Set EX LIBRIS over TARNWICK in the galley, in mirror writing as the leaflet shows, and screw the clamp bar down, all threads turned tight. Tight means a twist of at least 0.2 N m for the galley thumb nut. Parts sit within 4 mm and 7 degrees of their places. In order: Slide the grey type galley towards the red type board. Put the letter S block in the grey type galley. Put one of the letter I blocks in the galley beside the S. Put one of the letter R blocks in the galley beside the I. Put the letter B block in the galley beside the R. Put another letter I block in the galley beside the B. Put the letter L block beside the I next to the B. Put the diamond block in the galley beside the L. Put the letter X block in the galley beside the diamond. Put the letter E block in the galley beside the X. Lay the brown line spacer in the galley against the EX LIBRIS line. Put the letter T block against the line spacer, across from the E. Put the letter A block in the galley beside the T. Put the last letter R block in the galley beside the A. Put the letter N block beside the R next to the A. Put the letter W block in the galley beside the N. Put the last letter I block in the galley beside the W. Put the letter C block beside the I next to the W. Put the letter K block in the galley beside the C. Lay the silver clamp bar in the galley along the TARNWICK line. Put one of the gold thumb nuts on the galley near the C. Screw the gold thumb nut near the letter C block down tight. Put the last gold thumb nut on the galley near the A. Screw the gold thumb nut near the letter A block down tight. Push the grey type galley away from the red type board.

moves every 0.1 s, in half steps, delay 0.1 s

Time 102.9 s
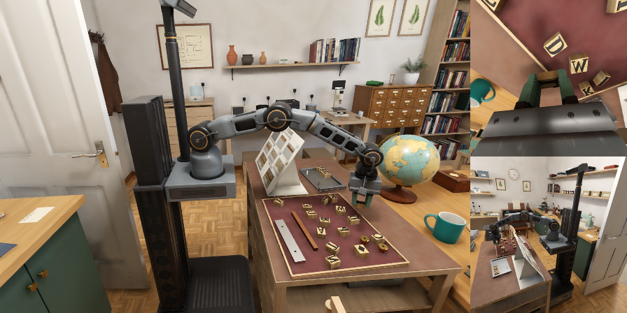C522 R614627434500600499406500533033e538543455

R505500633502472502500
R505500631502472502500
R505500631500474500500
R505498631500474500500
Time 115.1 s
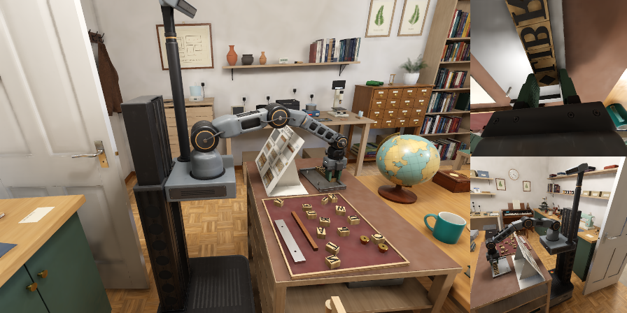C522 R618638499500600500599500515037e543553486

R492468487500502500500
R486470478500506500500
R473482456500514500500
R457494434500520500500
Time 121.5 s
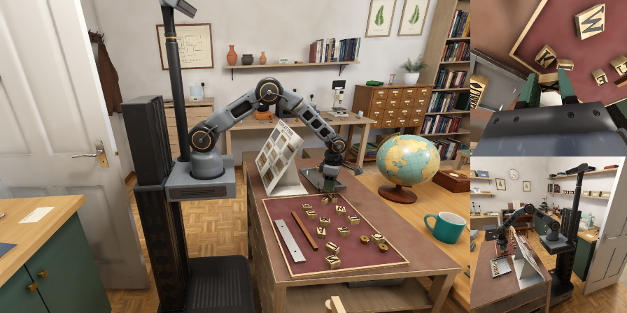C522 R602627464500600500434500425033e534529471

R562500595500576498500
R554502586500568500500
R541508566502554500500
R528516546502538498500
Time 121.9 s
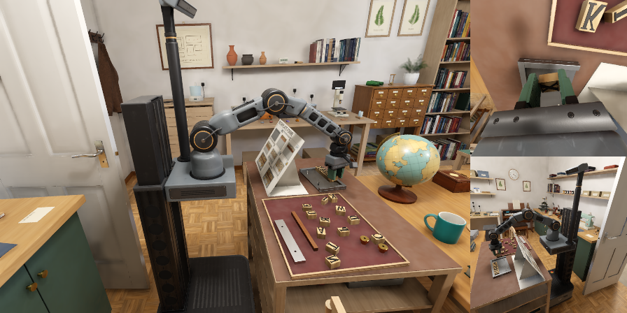C522 R615628484499600499404499471033e540541480

R516530526502522498500
R508540513500510498500
R503534504
R502522502500500500500
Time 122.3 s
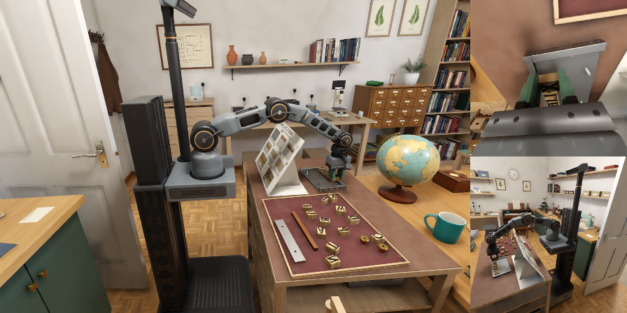C522 R618634489500600500401500486033e542547482

R505516507
R510516513
R508512511
hold
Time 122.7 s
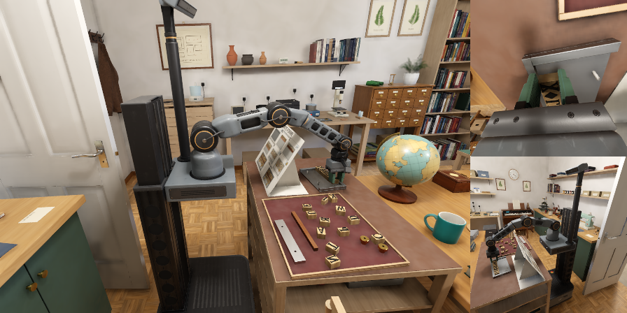C522 R619638491500600500401500486033e543552482

R500500500
R500502498500500500510
R500500498500500500504
hold
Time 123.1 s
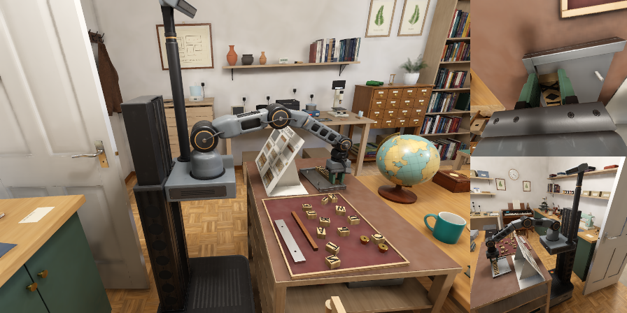C522 R619639491500600500401500485033e543552482

hold
hold
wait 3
R500488498
R497474494500500500503
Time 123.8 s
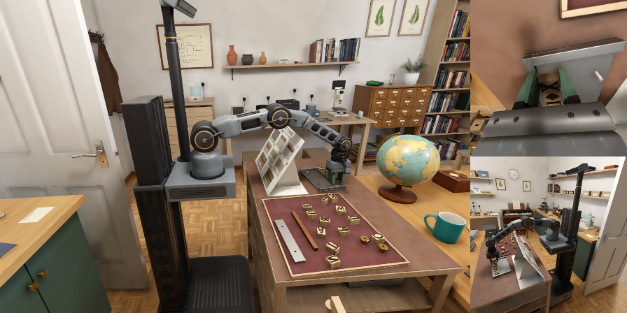C522 R619638491500600500401500485037e543552482

R490468487500502500500
R480470479500504500500
R461482460500506500500
R442494440500508500500
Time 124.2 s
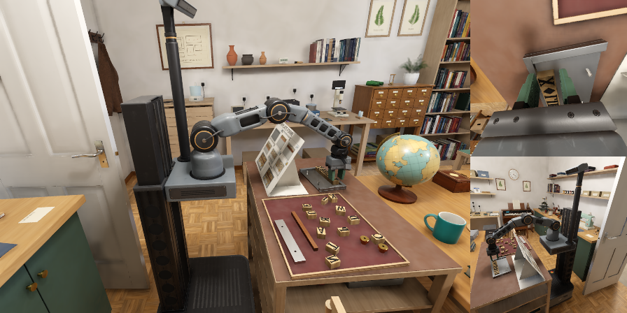C522 R617632488500600500401500487037e541545481

R425500425500510500500
R413500415500512500500
R408500409500512500500
R408500409500512502500
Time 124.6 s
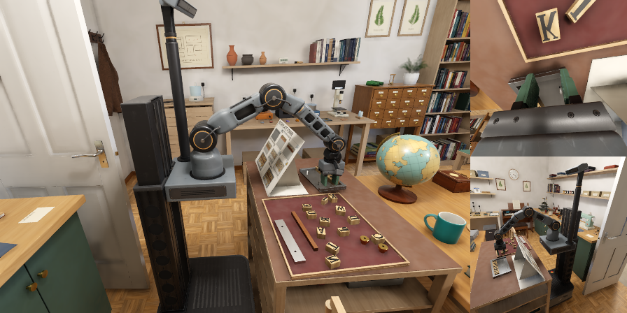C522 R601632472501600500400501495040e534529473

R411500411500512502500
R413500413500512500500
R420500420500512502500
R432500432498510502500
